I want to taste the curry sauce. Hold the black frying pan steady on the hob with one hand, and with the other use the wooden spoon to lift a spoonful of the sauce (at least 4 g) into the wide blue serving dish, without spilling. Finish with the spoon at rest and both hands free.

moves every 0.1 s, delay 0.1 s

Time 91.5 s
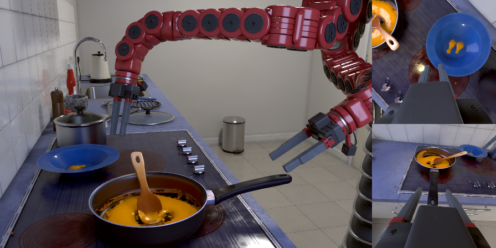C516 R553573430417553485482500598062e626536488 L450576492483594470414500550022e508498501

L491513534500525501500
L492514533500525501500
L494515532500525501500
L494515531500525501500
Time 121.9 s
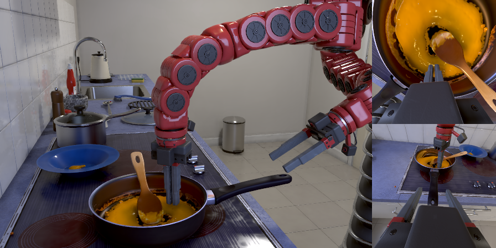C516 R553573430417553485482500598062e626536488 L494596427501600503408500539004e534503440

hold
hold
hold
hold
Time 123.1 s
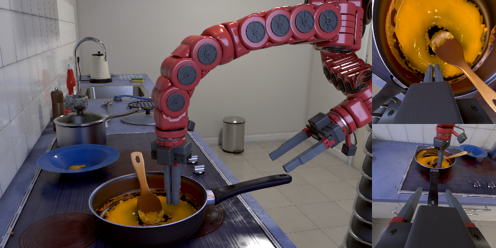C516 R553573430417553485482500598062e626536488 L494596427501600503408500539004e534503440

hold
hold
hold
hold
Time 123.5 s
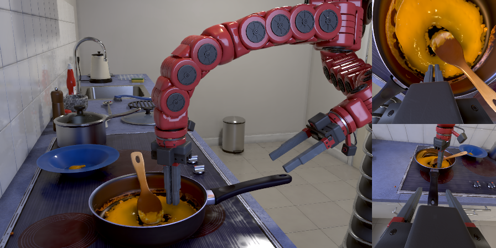C516 R553573430417553485482500598062e626536488 L494596427501600503408500539004e534503440

hold
hold
hold
hold
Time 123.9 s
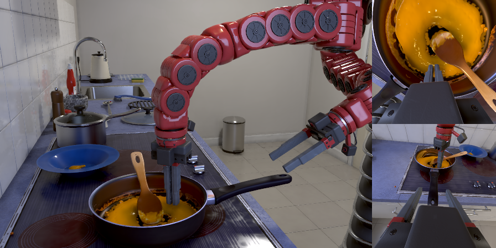C516 R553573430417553485482500598062e626536488 L494596427501600503408500539004e534503440

hold
hold
hold
hold
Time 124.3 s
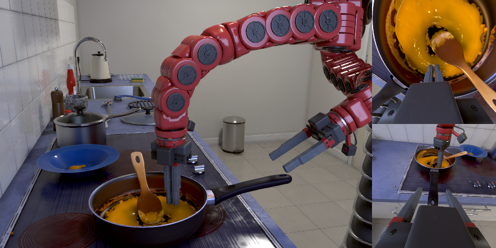C516 R553573430417553485482500598062e626536488 L494596427501600503408500539004e534503440

hold
hold
hold
hold
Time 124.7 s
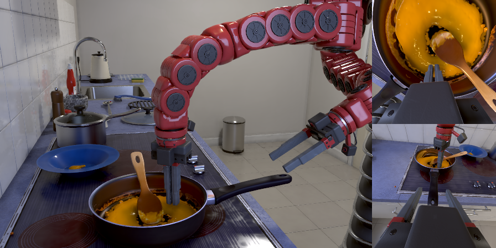C516 R553573430417553485482500598062e626536488 L494596427501600503408500539004e534503440

hold
hold
hold
hold
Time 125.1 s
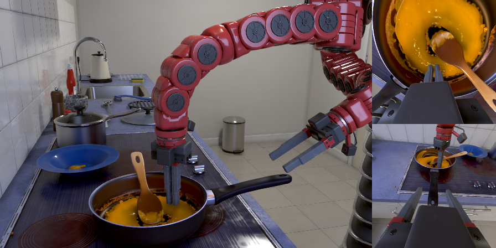C516 R553573430417553485482500598062e626536488 L494596427501600503408500539004e534503440

hold
hold
hold
hold
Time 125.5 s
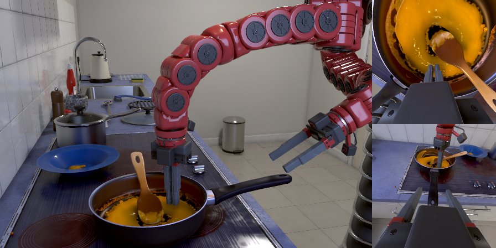C516 R553573430417553485482500598062e626536488 L494596427501600503408500539004e534503440

hold
hold
hold
hold
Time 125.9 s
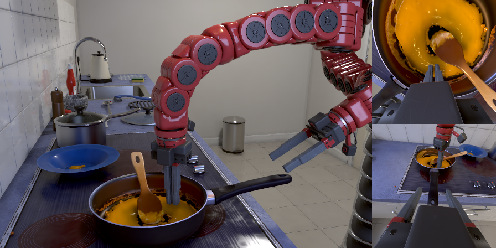C516 R553573430417553485482500598062e626536488 L494596427501600503408500539004e534503440

hold
hold
hold
hold
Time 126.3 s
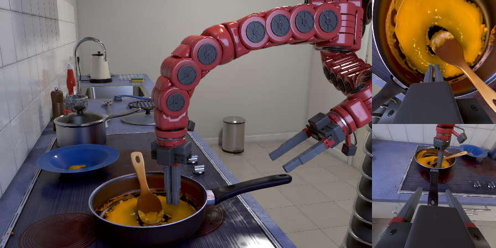C516 R553573430417553485482500598062e626536488 L494596427501600503408500539004e534503440

hold
hold
hold
hold
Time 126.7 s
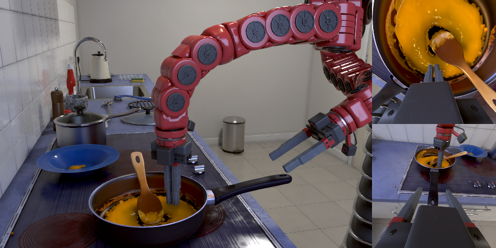C516 R553573430417553485482500598062e626536488 L494596427501600503408500539004e534503440

hold
hold
hold
hold
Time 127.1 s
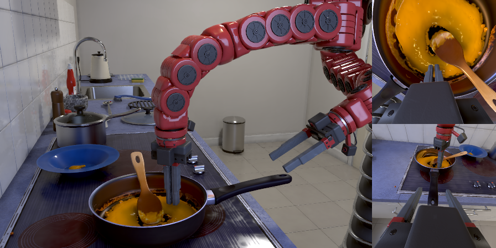C516 R553573430417553485482500598062e626536488 L494596427501600503408500539004e534503440

hold
hold
hold
hold
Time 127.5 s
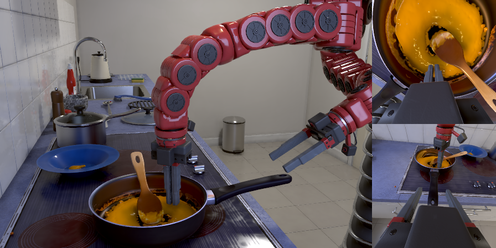C516 R553573430417553485482500598062e626536488 L494596427501600503408500539004e534503440

hold
Le502506498
Re498497499 Le506512497
Re498497499 Le509519498
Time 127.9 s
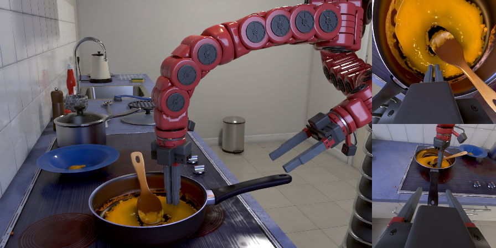C516 R553573430417553485482500598062e626536488 L494596427502600503408500539004e534503440

Re498499498 Le509523499
Re498499498 Le508524501
Le506525504
Le503523504
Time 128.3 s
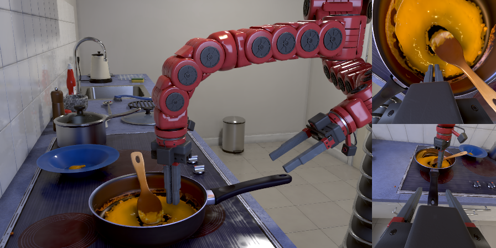C516 R553573430417553485483500598062e626536488 L494596427502600503408500539004e538511440

L501499500e502522508
L501499501e499521509
Le498521512
Le495521513
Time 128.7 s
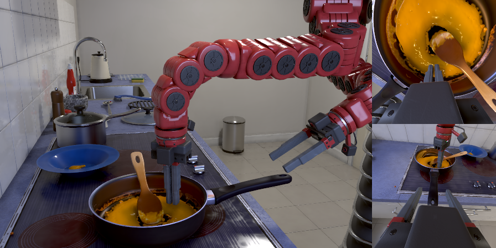C516 R553573430417553485482500598062e626536488 L494596427501600503408500538004e539518443

Le493521515
Le492519515
Le490518515
Le490515513
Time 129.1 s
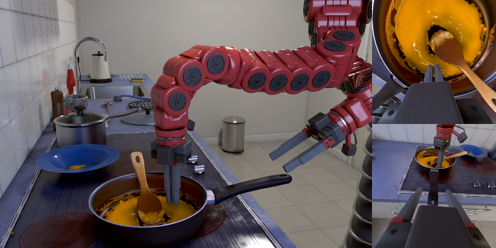C516 R553573430417553485482500598062e626536488 L494596427501600503408500538004e537523447

L501499501500500500500e490515513
L501499500500500500518e490514511
L502494501499500500500e494507510
L503488501497500501500e497500511
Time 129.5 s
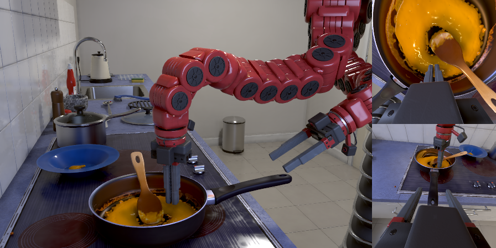C516 R553573430417553485482500598062e626535488 L494596427501600504408500538004e534530453

L504475501493501502500e499493524
L507464502490501504500e497490539
L512460506487501506500e495491559
L522466512486500506500e496493572
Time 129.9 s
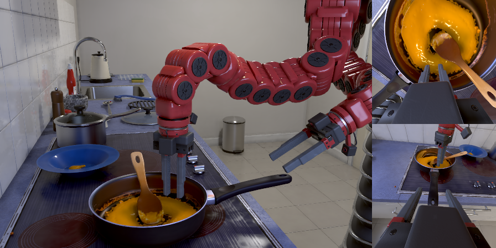C516 R553573430417553485483500598062e626536488 L495588427497600495408499539022e533527465

L532476517486499505500e498498579
L539486522486499504500e502503580
Re499499499 L542496526487499503500e507509575
Re499499500 L543505528487500502500e514519569
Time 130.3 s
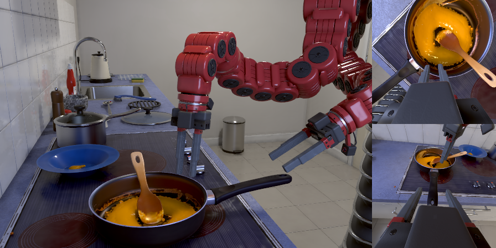C516 R553573430417553485483500598062e626536487 L505580432489597480408497539022e533527492

L540510527489500501500e520527558
L530509521491500501500e519528541
L520505514493499500500e514521526
L510502507
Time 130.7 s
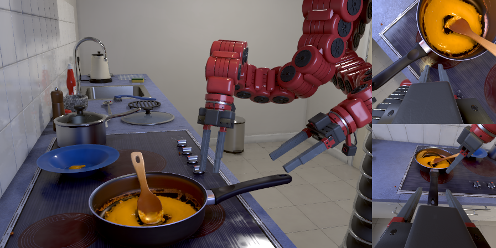C516 R553573430417553485482500598062e626535487 L517583441485594469408498539022e540535508

L504500503498500499500
hold
hold
hold
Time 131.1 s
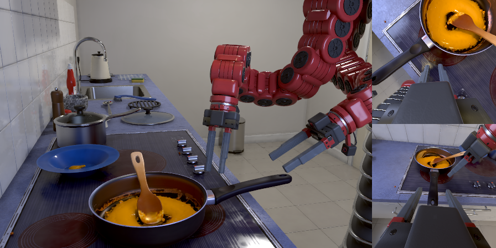C516 R553573430417553485483500598062e626535488 L519584442486593467408500539022e540536510

L501498500
hold
hold
hold
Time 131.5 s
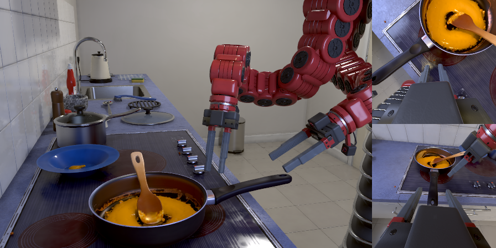C516 R553573430417553485482500598062e626535488 L519584442486593467408500539022e540536510

hold
L500506498
L498515495
L496527491e506519490
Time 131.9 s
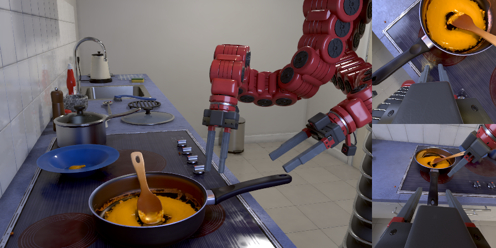C516 R553573430417553485482500598062e626535488 L518585442487593467408500538022e541537509

L495534489e508526486
L496533488
L497527490
L499519494
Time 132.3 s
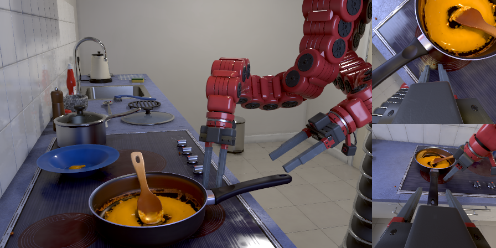C516 R553573430417553485482500598062e626535488 L517596438487593467408501538022e543544505

L500512496
hold
L500501498
hold
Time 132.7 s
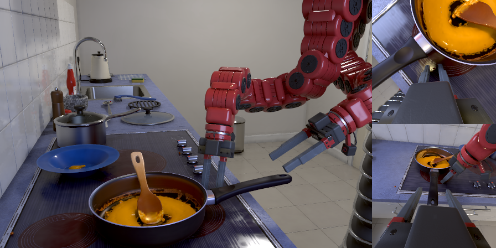C516 R553573430417553485482500598062e626535488 L516600436487593467408501538022e544546504

L500499500500500501485
hold
hold
hold
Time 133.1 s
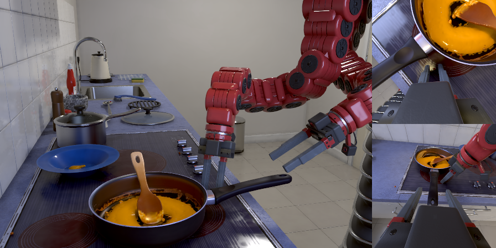C516 R553573430417553485482500598062e626535487 L516600436486593467408500538009e544546504

L501499500
hold
L501498500
L502493502
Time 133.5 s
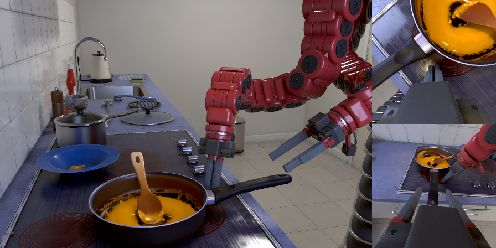C516 R553573430417553485482500598062e626535488 L516600436486593467408500538004e544546504

L503486504
L505473508
L505464510e490479507
L499459507502500498500e483471501
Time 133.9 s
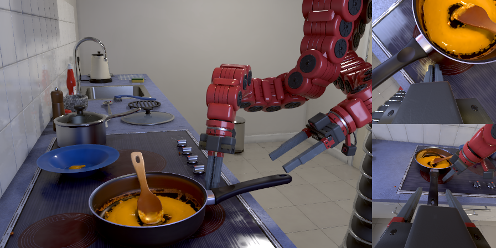C516 R553573430417553485482500598062e626535488 L517595438485593467408499539004e543543506

L489461500505500497500e476467487
Re499499500 L476465488507500496500e471470463
L466474480510500496500
L462485477511501495500
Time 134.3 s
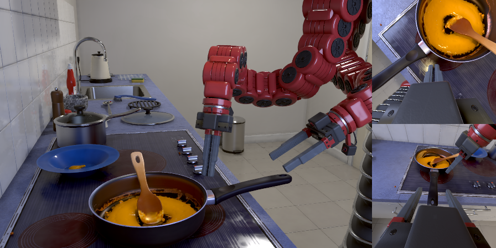C516 R553573430417553485482500598062e626535488 L512582437488595471408500539004e534533498

L463497480512501496500
L465507484512502496500
L466515486511502497500
L474524489510502497500
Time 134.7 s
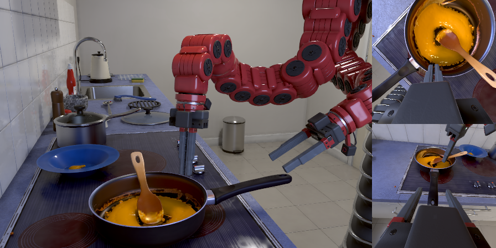C516 R553573430417554485482500598062e626535488 L498582430495598484408502540004e530529476

L484532493508501499500
L493533498506501500500
L498527500504501501500
L500517501e506506488
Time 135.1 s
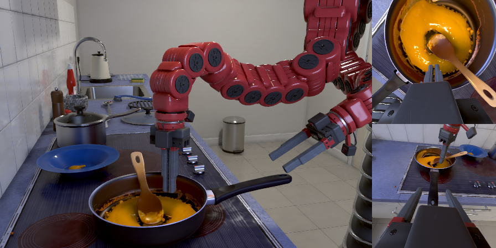C516 R553573430417554485482500598062e626535488 L492592427498600492409502541004e531532464

Le505502493
L501502500
hold
hold
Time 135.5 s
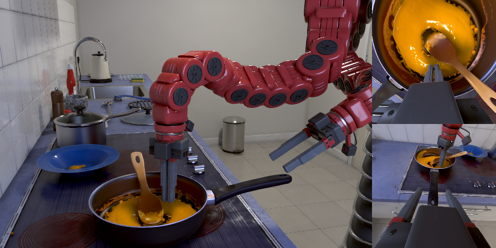C516 R553573430417553485482500598062e626535488 L491596428497600493409500542004e532532463

hold
hold
hold
hold
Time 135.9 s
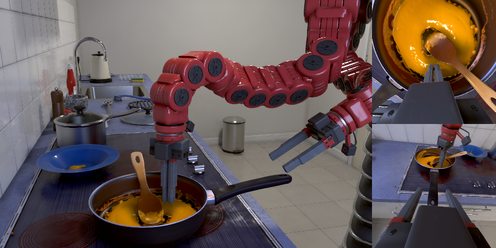C516 R553573430417553485482500598062e626535488 L492596428497600493409500542004e532532463

hold
hold
hold
hold
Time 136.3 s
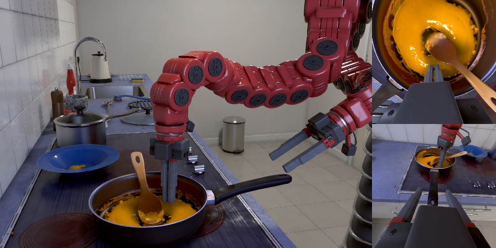C516 R553573430417553485482500598062e626535488 L492596428497600493409500542004e532532463

hold
hold
hold
hold
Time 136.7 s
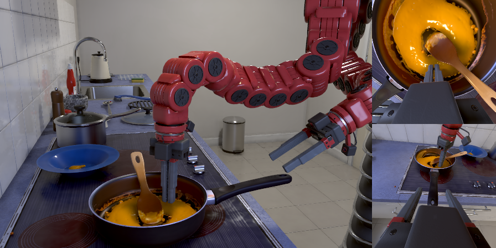C516 R553573430417553485482500598062e626535488 L492596428497600493409500542004e532532463

hold
hold
hold
hold
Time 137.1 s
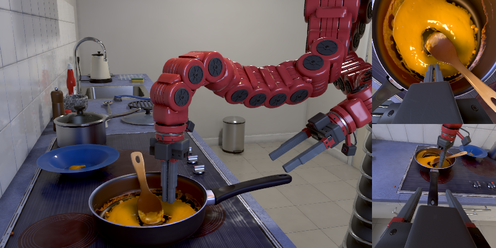C516 R553573430417553485482500598062e626535488 L492596428497600493409500542004e532532463

hold
hold
hold
hold
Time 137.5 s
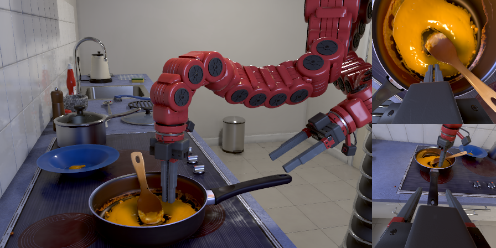C516 R553573430417553485482500598062e626535488 L492596428497600493409500542004e532532463

hold
hold
hold
hold
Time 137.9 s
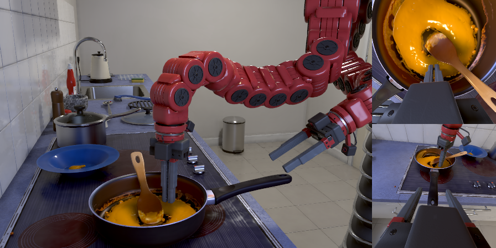C516 R553573430417553485482500598062e626535488 L492596428497600493409500542004e532532463

hold
hold
hold
hold
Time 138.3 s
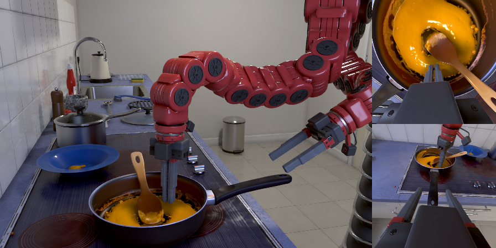C516 R553573430417553485482500598062e626535488 L492596428497600493409500542004e532532463

hold
hold
hold
hold
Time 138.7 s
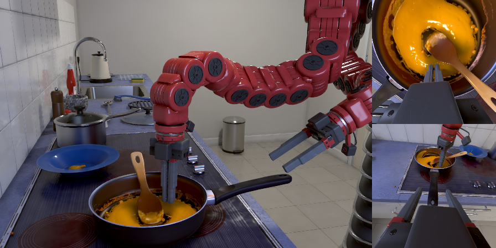C516 R553573430417553485482500598062e626535488 L492596428497600493409500542004e532532463

hold
hold
hold
hold
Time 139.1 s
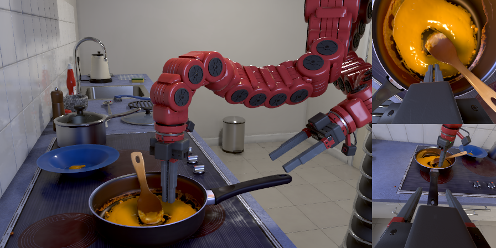C516 R553573430417553485482500598062e626535488 L492596428497600493409500542004e532532463

hold
hold
hold
hold
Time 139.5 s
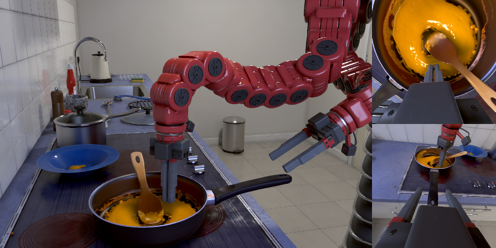C516 R553573430417553485482500598062e626535488 L492596428497600493409500542004e532532463

hold
hold
hold
hold
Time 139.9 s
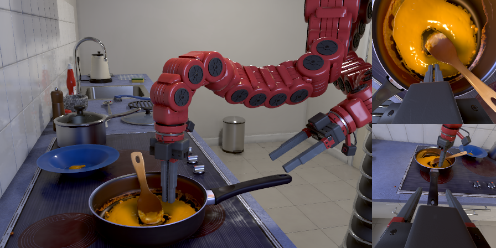C516 R553573430417553485482500598062e626535488 L492596428497600493409500542004e532532463

hold
hold
hold
hold
